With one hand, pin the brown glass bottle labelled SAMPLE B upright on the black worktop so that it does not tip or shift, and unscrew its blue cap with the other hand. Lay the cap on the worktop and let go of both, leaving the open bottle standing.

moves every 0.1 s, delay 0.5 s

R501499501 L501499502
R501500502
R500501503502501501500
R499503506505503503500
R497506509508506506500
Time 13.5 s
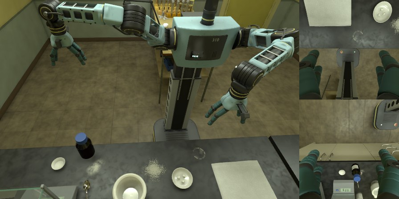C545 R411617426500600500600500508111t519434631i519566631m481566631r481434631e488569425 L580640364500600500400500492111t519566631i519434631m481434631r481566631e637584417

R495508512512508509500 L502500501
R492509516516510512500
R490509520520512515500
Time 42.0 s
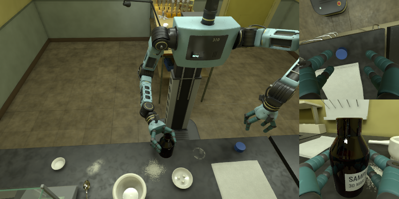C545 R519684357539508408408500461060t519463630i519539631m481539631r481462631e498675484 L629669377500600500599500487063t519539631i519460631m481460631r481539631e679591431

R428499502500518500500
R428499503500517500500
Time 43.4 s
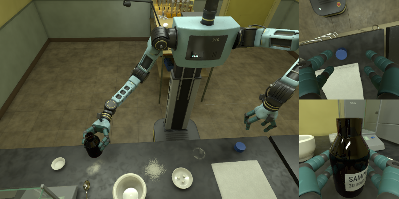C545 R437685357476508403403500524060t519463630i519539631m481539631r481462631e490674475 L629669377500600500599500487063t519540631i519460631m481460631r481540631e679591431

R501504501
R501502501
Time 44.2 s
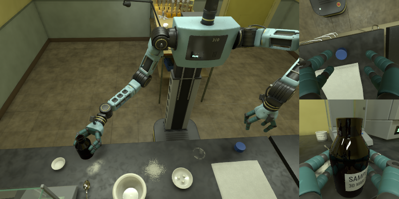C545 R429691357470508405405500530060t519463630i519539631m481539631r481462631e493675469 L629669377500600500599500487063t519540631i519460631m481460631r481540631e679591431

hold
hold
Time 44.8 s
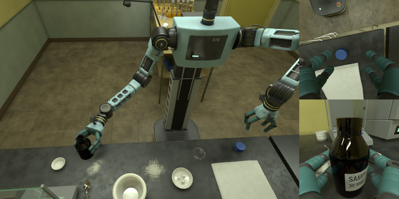C545 R429691357470508405405500530060t519463630i519539631m481539631r481462631e493675469 L630669377500600501599500487063t519540631i519460631m481460631r481540631e679591431

Rt500498500i500502500m500502500r500498500
Rt500496500i500504500m500504500r500496500
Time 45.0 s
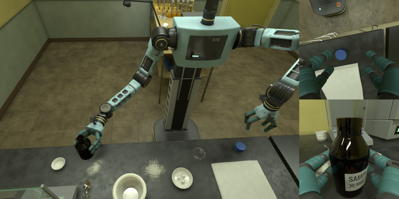C545 R429691357470508405405500530060t519463630i519539631m481539631r481462631e493675469 L630669377500600500599500487063t519540631i519460631m481460631r481540631e679591431

Rt500490500i500508500m500508500r500491500
Rt500489500i500509500m500509500r500490500
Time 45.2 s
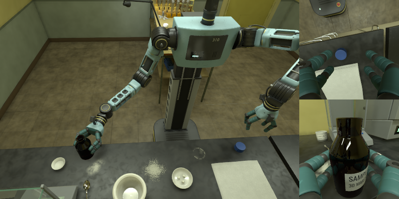C545 R429691357470508405405500530060t519463630i519539631m481539631r481462631e493675469 L630669377500600500599500487063t519540631i519460631m481460631r481540631e679591431

Rt500493500i500504500m500505500r500494500
Rt500498500m500501500
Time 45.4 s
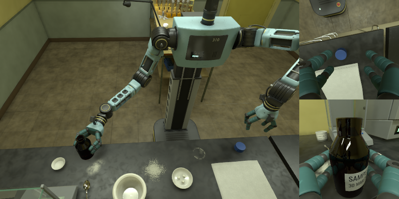C545 R429691357470508405405500530063t519462630i519541631m481541631r481461631e493675469 L630669377500600500599500487063t519540631i519460631m481460631r481540631e679591431

Rt500501500
hold
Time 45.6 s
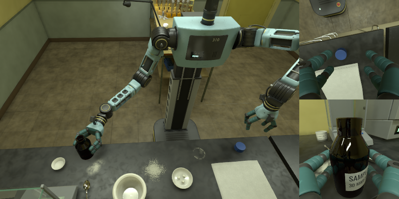C545 R429691357470508405405500530067t519459630i519543631m481543631r481459631e493675469 L630669377500600500599500487063t519540631i519460631m481460631r481540631e679591431

R501499502
R501499504
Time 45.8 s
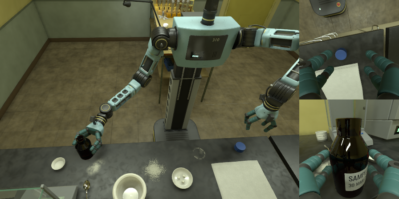C545 R429691357470508405405500530081t519451631i519549631m481549631r481453631e493675469 L630669377500600500599500487063t519540631i519460631m481460631r481540631e679591431

R504498512t500499500i500502500m500501500r500498500
R508497525
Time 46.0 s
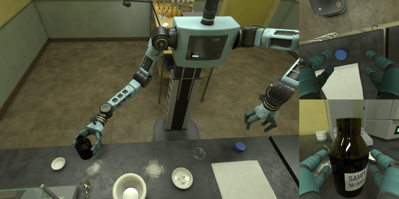C545 R429691357470508405405500530082t519451631i519549631m481549631r481452631e493675469 L630669377500600500599500487063t519540631i519460631m481460631r481540631e679591431

R512494536t500496500i500504500m500504500r500496500e507500538
R515491544
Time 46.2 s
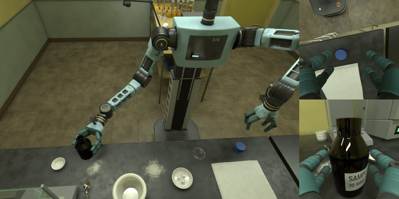C545 R429691357470508405405500530081t519451631i519548631m481549631r481452631e493675469 L630669377500600500599500487063t519540631i519460631m481460631r481540631e679591431

R516489546t500495500i500505500m500505500r500495500
R516487547m500504500
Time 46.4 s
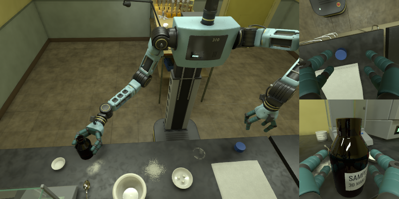C545 R430691357470508405405500530081t519451631i519548631m481549631r481452631e493675469 L630669377500600500599500487063t519540631i519460631m481460631r481540631e679591431

R514487542t500495501i500505500m500505500r500495500
R512489534i500504500m500504500r500496500
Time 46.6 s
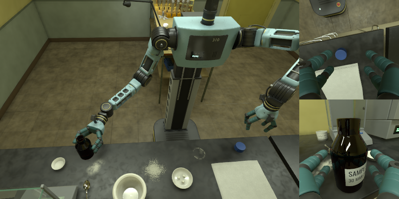C545 R430691360470508405405500530082t519451631i519549631m481549631r481451631e494676472 L630669377500600501599500487063t519540631i519460631m481460631r481540631e679591431

R508492523t500498500
R504495512
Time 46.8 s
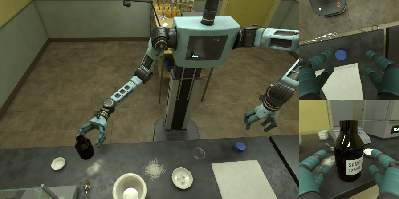C545 R433689369470509405405500530087t519448631i519552631m481552631r481448631e496675484 L630669377500600501599500487063t519540631i519460631m481460631r481540631e679591431

hold
hold
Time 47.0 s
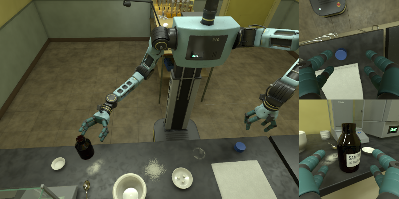C545 R436687377470509405405500530092t519446631i519554631m481554631r481446631e499674492 L630669377500600500599500487063t519540631i519460631m481460631r481540631e679591431

L500499501
hold
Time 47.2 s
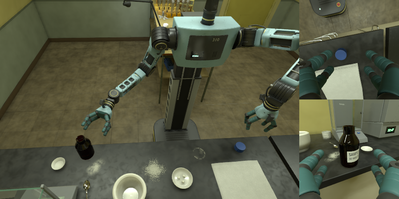C545 R437686382470509405405500530097t519443631i519556631m481556631r481444631e500673494 L630669377500600501599500487063t519540631i519460631m481460631r481540631e679591431

hold
hold
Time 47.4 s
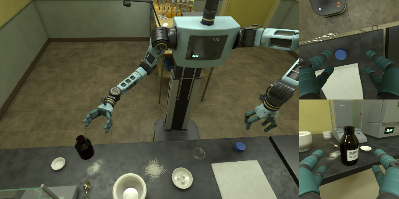C545 R438685384470508405405500530098t519443631i519557631m481557631r481443631e502673496 L630669377500600500599500487063t519540631i519460631m481460631r481540631e679591431

hold
hold
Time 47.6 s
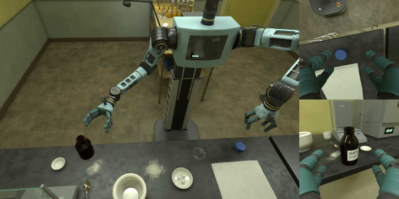C545 R438685384470508405405500530098t519443631i519558631m481557631r481442631e502673496 L630669377500600501599500487063t519540631i519460631m481460631r481540631e679591431

hold
hold
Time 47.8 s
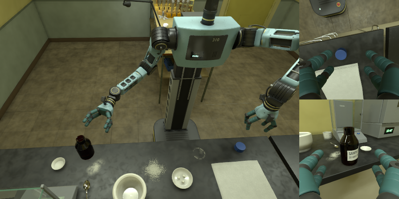C545 R438685384470508405405500530098t519443631i519558631m481557631r481442631e502673496 L630669377500600500599500487063t519540631i519460631m481460631r481540631e679591431

hold
hold
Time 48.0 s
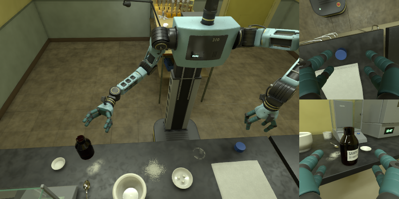C545 R438685384470508405405500530098t519443631i519558631m481557631r481442631e502673496 L630669377500600500599500487063t519540631i519460631m481460631r481540631e679591431

hold
hold
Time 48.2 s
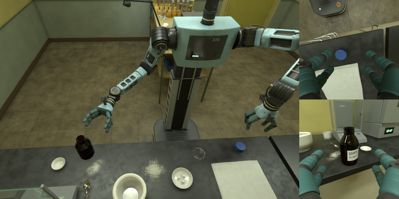C545 R438685384470508405405500530098t519443631i519558631m481557631r481442631e502673496 L630669377500600500599500487063t519540631i519460631m481460631r481540631e679591431

done
